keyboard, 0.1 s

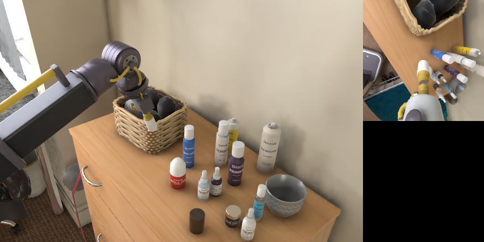R -85 475 716, 24 95 21, 80 -32 51, 0. Camera 667, 0 56 83, 100 0 0

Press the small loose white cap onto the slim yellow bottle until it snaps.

> d17 r8 w6 i2 l3
